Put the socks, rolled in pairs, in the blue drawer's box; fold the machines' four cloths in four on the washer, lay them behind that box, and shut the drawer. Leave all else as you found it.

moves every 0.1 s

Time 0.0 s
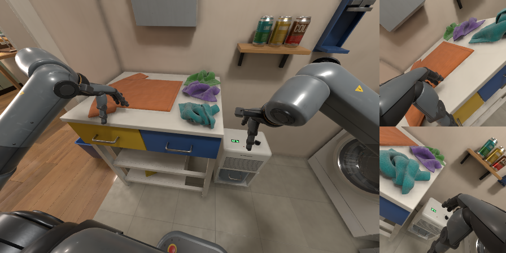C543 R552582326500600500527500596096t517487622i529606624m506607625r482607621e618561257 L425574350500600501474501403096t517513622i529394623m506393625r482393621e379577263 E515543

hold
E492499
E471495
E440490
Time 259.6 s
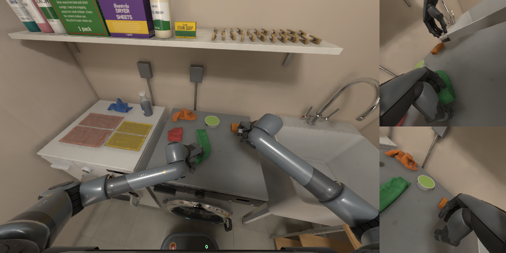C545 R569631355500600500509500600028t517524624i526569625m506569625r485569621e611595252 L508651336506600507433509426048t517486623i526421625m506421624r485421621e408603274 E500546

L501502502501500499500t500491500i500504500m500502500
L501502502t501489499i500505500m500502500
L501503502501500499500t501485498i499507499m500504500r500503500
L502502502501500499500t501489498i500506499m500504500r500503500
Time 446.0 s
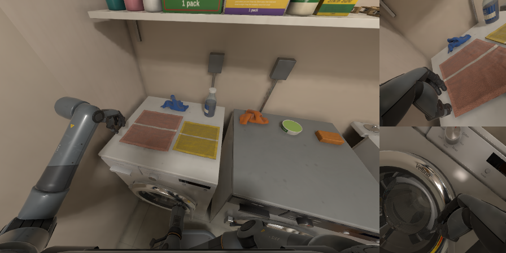C546 R482708288506590543515457589002t519536623i524555624m506555624r487557621e548624251 L411613357500600500485500401031t517477623i526429625m506430624r485429621e397605254 E500546

R497498487495498500500m500514503r500499500
R495492484494498500500t499501500m500504500
R494484483493499500500m500492498
R494481484494499501500m500489498e511499505
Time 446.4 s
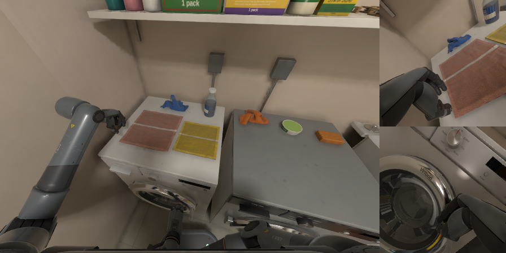C546 R480704281505594535512465593006t518537623i524555624m506565626r487556621e552624251 L411613357500600500485500401031t517477623i526429625m506430624r485429621e397605254 E500546

R494483486495499501500m500491498
R497490492497499500500t499501501m500495499
hold
hold
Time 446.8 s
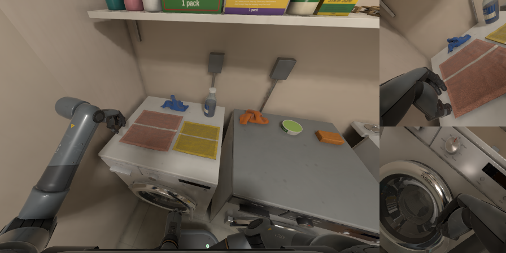C546 R479700277504595531511469594001t517537624i524555624m506555625r487556621e554624252 L411613357500600500485500401031t517477623i526429625m506430624r485429621e397605254 E500546

Rt500501500
hold
R499500499e494495516
Re488491530
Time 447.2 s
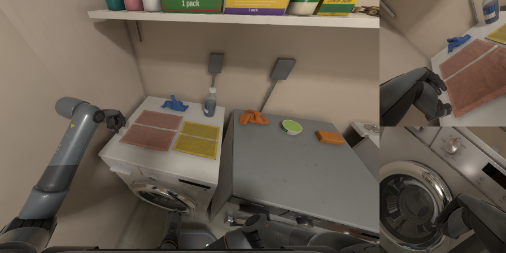C546 R478700277504595531511469594000t517538624i524555624m506555625r487556621e553623255 L411613357500600500485500401031t517477623i526429625m506430624r485429621e397605254 E500546

Re485488533
Re483486530
R501500500e481484528
Re479483526
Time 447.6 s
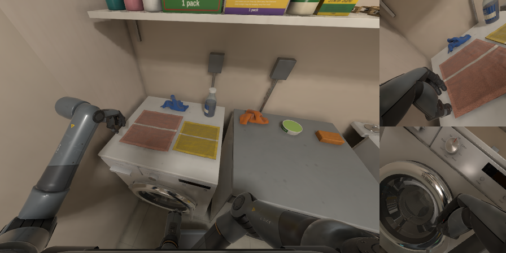C546 R479700277504595531511469594000t517538624i524555624m506555625r487556621e546617268 L411613357500600500485500401031t517477623i526429625m506430624r485429621e397605254 E500546

R499493500497500500500e483482526
R495478501491500500500e498481529
R492466502487500501500e510482529
R490461503485499502500e515483526
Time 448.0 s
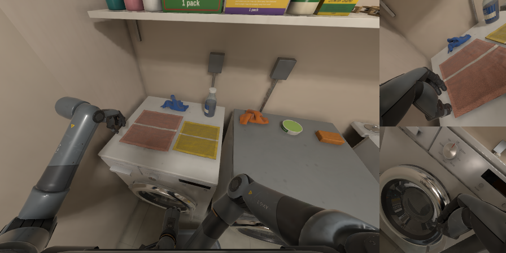C546 R476689277502598517512482598000t517538624i524555624m506555625r487556621e544609280 L411613357500600500485500401031t517477623i526429625m506430624r485429621e397605254 E500546

R490460503485499502500e515484522
R491461504487499501500e514485518
R491462505488499501500e512486515
R493464506488499501500e512487513
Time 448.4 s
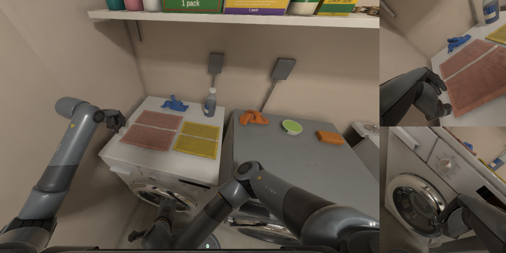C546 R472672279500600497510503599000t517538624i524555624m506555625r487556621e550602289 L411613357500600500485500401031t517477623i526429625m506430624r485429621e397605254 E500546

R495465507489500501500e511488512
R496466508491500501500
R497466509492500501500
R499466509493500501500
